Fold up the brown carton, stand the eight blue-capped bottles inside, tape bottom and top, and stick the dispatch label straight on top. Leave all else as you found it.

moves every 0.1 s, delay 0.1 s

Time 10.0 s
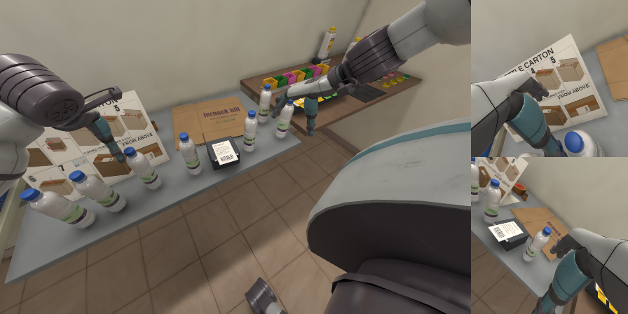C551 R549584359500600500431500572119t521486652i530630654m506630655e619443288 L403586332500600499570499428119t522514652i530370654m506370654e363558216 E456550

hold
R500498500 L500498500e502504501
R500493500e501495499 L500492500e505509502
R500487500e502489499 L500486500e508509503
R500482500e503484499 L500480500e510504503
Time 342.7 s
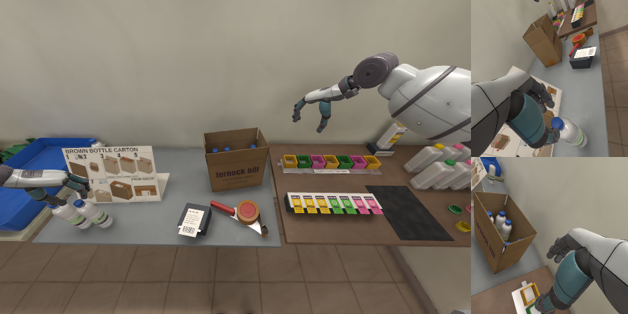C547 R574590387500600500437500577085t521505653i534610655m509611655e656558277 L344632322500600500418500443044t521474653i534410655m509410655e327538207 E500546

L500512499t500495500i500505500m500506499
L501507500t500495500i500505500m500505500
L500503500t500496500i500505500m500504500
L500501500t500497500i500505500m500504500
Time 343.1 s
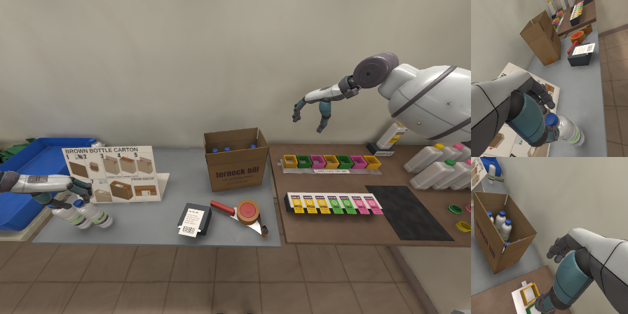C547 R574590387500600500437500577085t521505653i534610655m509611655e656558277 L344638321500600500418500443035t521470653i534414655m509415654e327538208 E500546

Lt500497500i500505500m500505500
Lt500496500i500505500m500504500
Lt500496500i500505500m500505500
Lt500496500i500505500m500505500
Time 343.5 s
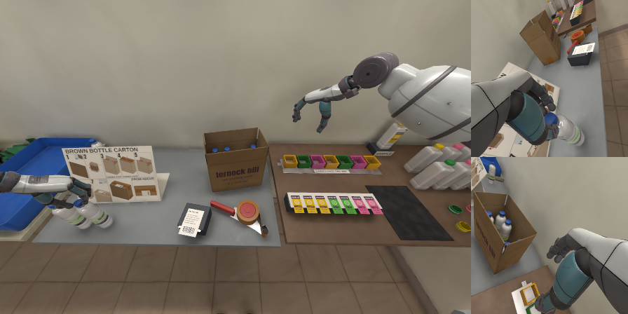C547 R574590387500600500437500577085t521505653i534610655m509611655e656558277 L344638321500600500418500443026t522467653i534420655m509420654e327538208 E500546

Lt500501500i500505500m500505500
Li500506500m500499500
Li500503500
Lt501487497i499504498m500506498
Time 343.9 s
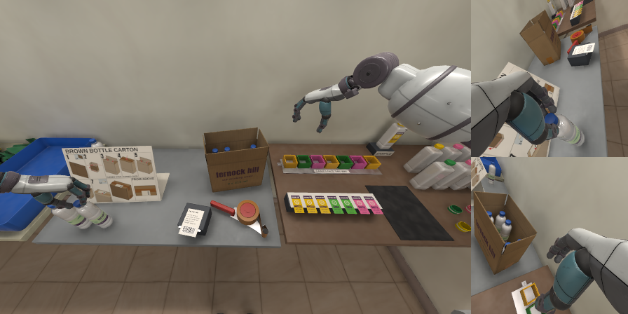C547 R574590387500600500437500577085t521505653i534610655m509611655e656558277 L344638321500600500418500443022t521467653i534426655m509424655e327538208 E500546

Lt502477494i498508496m499511496
Lt501484496i498506497m500507497
Lt501483496i498508498m499508497
Lt501480495i498509497m499509496
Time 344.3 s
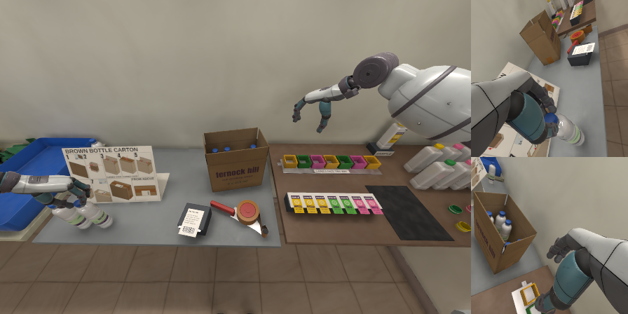C547 R574590387500600500437500577085t521505653i534610655m509611655e656558277 L344638321500600500418500443019t522464653i534426654m509424654e327538208 E500546

Lt502479494i498511497m499510496
hold
hold
Lt501480494
L500501500
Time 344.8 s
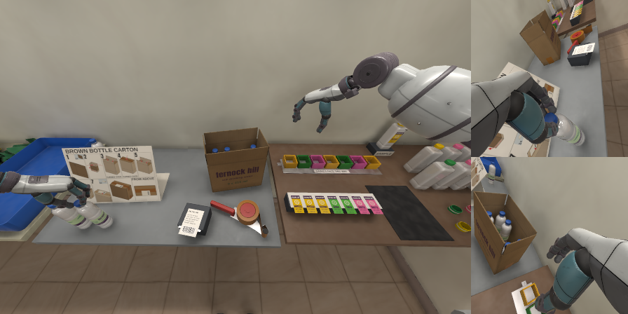C547 R574590387500600500437500577085t521505653i534610655m509611655e656558277 L344638321500600500418500443018t522464653i533426655m508424654e327538208 E500546

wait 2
L499499500t502475492i498513495m500512495
L499496501t502472490i498514494m500514494
L501489501t502474491i498513495m500513494
L505481502t502472491i498513495m499514494
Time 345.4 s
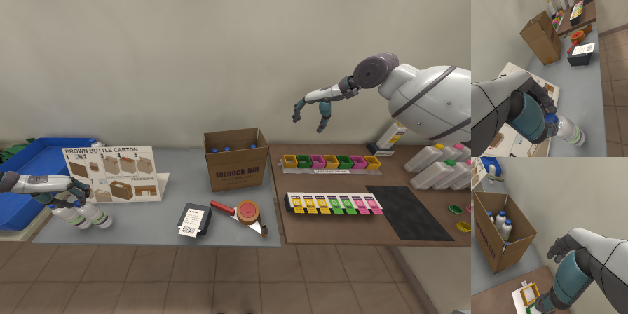C547 R574590387500600500437500577085t521505653i534610655m509611655e656558277 L344637321500600500418500443018t521464653i534426654m509424654e327538208 E500546

L513474505500501500500t502471490i497514494m499515493
L521468508i497514495
L530466512500502500500
L537468515500503500500
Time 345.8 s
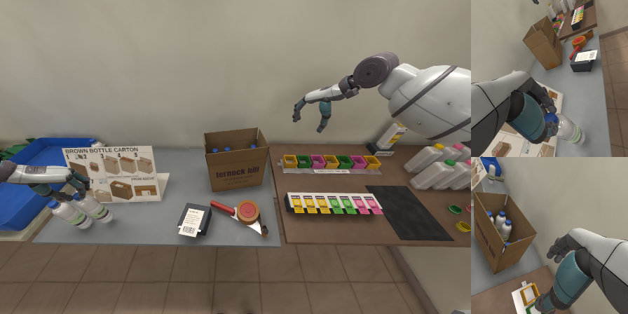C547 R574590387500600500437500577085t521505653i534610655m509611655e656558277 L351626324500600500417500444018t521464653i534426654m509424654e328537207 E500546

L540469517500503500500
L541469517500503499500
L541468517
L541468517500502500500
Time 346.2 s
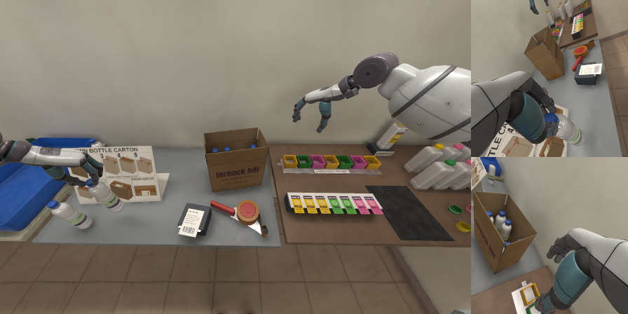C547 R574590387500600500437500577085t521505653i534610655m509611655e656558277 L368614331500600500415500448018t521463653i534426655m509424654e327538212 E500546

L541469516500503500500
L542469516500503500500
L541469517500503499500
L541468517500503499500
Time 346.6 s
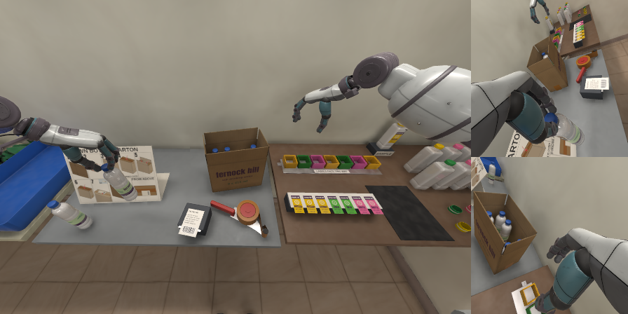C547 R574590387500600500437500577085t521505653i534610655m509611655e656558277 L385601339499600500413500451018t521463653i534426655m509424654e327539222 E500546

L541469517
L541469517500502500500e504499535
L541469516500503500500
L543466517501503500500
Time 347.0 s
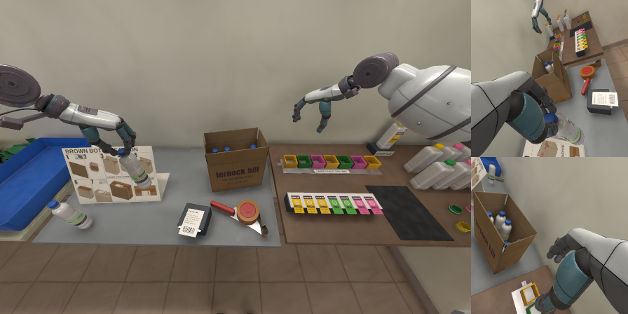C547 R574590387500600500437500577085t521505653i534610655m509611655e656558277 L402589346500600500411500454018t521463653i534426655m509424654e328541235 E500546

L543468517500503500500
L541469517500503499500
L541469517500503500500
L541468517500503500500e514490540
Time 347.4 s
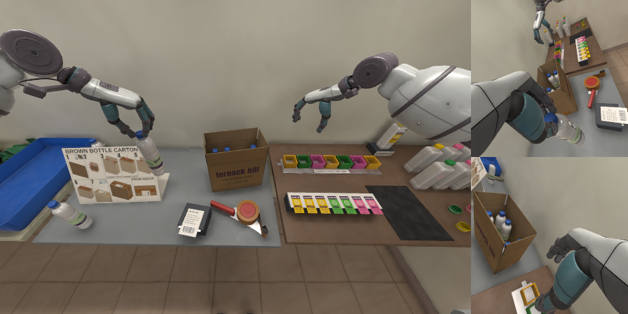C547 R574590387500600500437500577085t521505653i534610655m509611655e656558277 L421575354500600500409500458018t521464653i534426655m509424654e332539253 E500546

L541469516
L541469516501502500500
L542473516501503500500
L543475518500503499500e523489540
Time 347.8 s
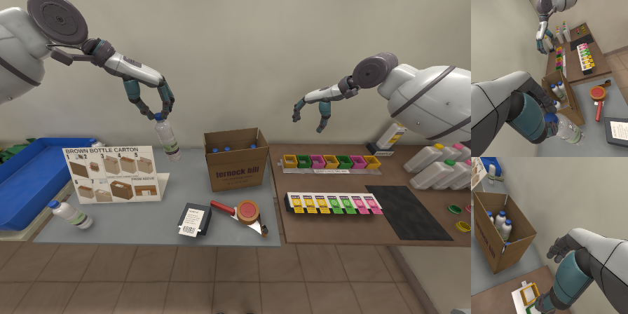C547 R574591387500600500437500577085t521505653i534610655m509611655e656558277 L438563361500600500408500462018t521464653i534426655m509424654e339536272 E500546

L545481519500503499500e525488540
L547489519501502500500e527491539
L548495519501502500500e530494539
L549495520501503500500e532494537
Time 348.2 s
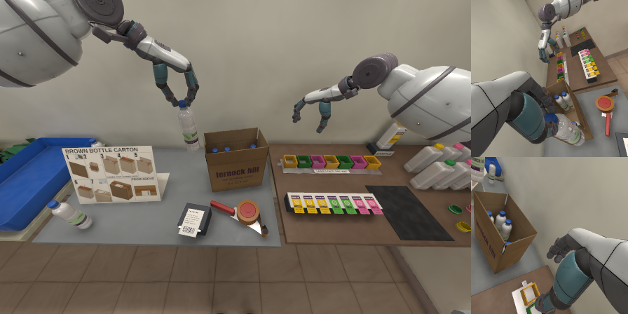C547 R574591387500600500437500577085t521505653i534610655m509611655e656558277 L458557370500600500406500465018t521463653i534426655m509424654e350531289 E500546

L549498520501503500500e534495537
L548500519500502500500e535495535
L545499518500502499500e533496531
L540496516501502499500e531495525
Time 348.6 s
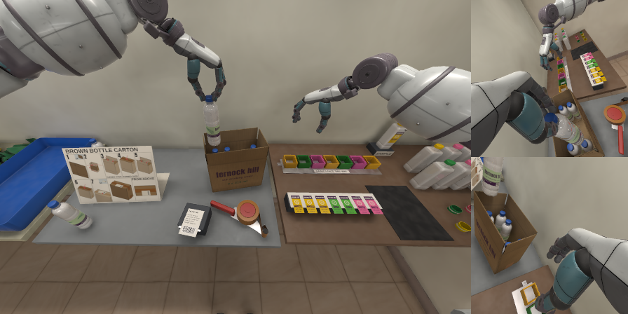C547 R574591387500600500437500577085t521505653i534610655m509611655e656558277 L479557379500600499405499469018t521464653i534426655m509424654e365529305 E500546

L529498511501502500500e524497518
L518498507e515498511
L508499503e506500505
Le501500501
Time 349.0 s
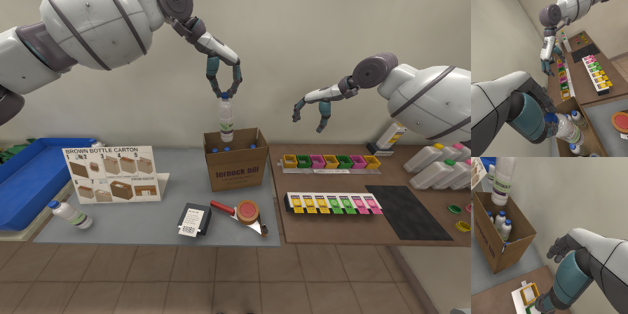C547 R574591387500600500437500577085t521505653i534610655m509611655e656558277 L490557384500600499404499471018t521464653i534426655m509424654e376528314 E500546

hold
hold
hold
hold
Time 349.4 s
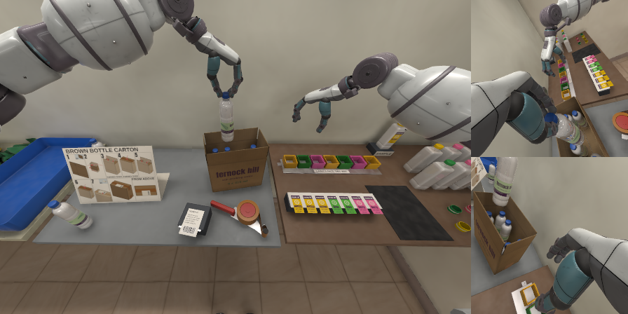C547 R574591387500600500437500577085t521505653i534610655m509611655e656558277 L490557384500600500404500471018t521464653i534426655m509424654e376528315 E500546

L501497499
Lt503471490
hold
hold
